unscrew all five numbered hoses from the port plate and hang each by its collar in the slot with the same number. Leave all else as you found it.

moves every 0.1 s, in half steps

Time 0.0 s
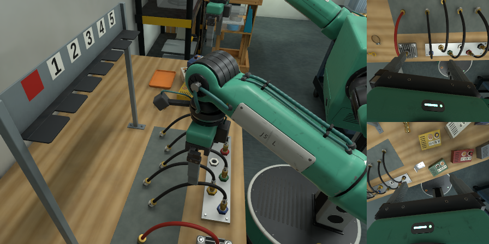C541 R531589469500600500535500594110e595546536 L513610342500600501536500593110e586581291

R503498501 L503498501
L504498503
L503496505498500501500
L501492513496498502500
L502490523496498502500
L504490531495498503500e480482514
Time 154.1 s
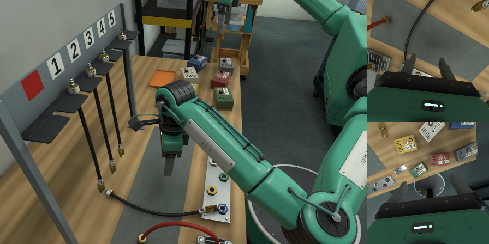C541 R544588499500600500535500594110e612548561 L492637362490599494489505599060e564609308

L401510487506512508500
L408508488506512508500
L446504492
L483502497
hold
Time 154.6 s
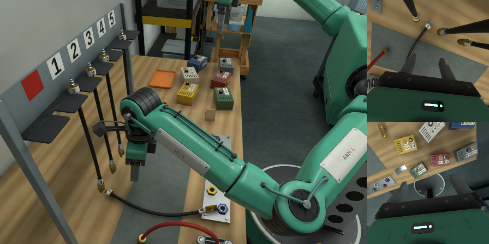C541 R543589499500600500535500594110e612548562 L471640360486599500498500600060e557611316

hold
L484512494502514508485
L465526492504528514500
L460530490503532516500
L461530492503530516500
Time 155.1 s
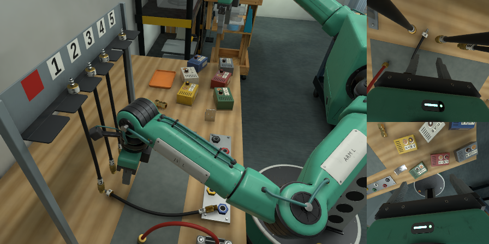C541 R543588499500600500535500594110e612548561 L466644358479598504512499599045e558613315

L462528494503530516500
L462530494502532514500
L462532494504530514500
L463534495504528514500
L471536498502518510500
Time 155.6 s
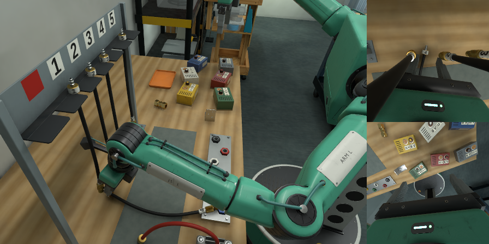C541 R543588499500600500535500594110e612548561 L453654356468593516543499590045e558616317

L479536503501510506500
L486536509
L490534507
L494520505
L499504503
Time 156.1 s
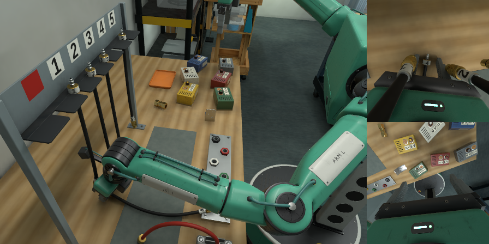C541 R543588499500600500535500594110e612548562 L449664357466593518547500588045e556620321

hold
L504500500500500500460
L504500500500500500460
L503500501500500500460
L503500501500500500477
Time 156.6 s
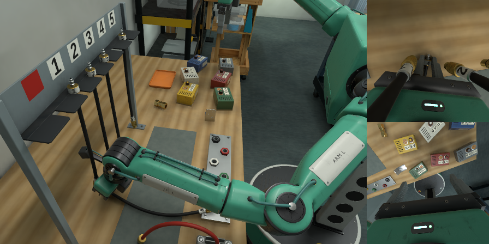C541 R544588499500600500535500594110e612548561 L449664357466592517547501588019e556620320

hold
hold
hold
hold
L521458497506496513500
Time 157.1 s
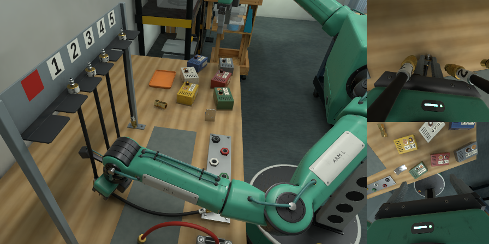C541 R544588499500600500535500594110e612548561 L449664357466592517547501588018e556620320

L537418494513492527500e558474425
L547398491515492533500
L548398493515492533500
L544400495513492533500
L541400494514492535500
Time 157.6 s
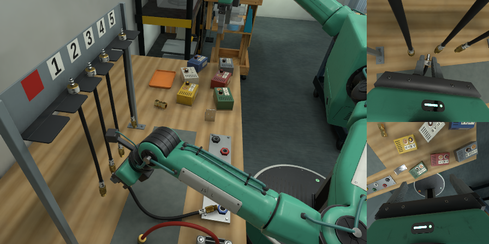C541 R544588499500600500535500594110e612548562 L458642356442578523540502592018e575610300

L543400493514492535500
L545400492513494533500
L544400495513494533500
L543398498513492533500
L540396501513492533500
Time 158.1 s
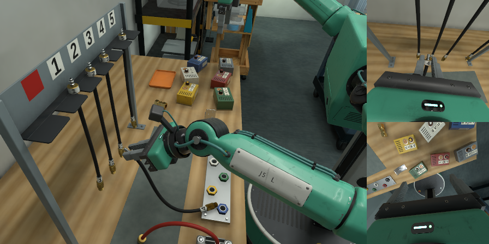C541 R544588499500600500535500594110e612548562 L470612354417549526531502595018e594585287

L537392503513492533500e551444485
L531392510512492534500
L523388516512490534500
L510390526511490533500
L499390540508490532500
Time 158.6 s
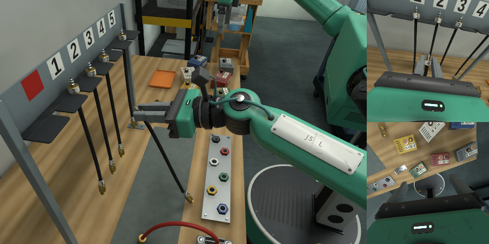C541 R544588499500600500535500594110e612548561 L477586356405521523524500597018e601579285

L494400554507490530500
L492412563506492526500
L492436572503494521500
L493462579502496514500
L493480585502498510500
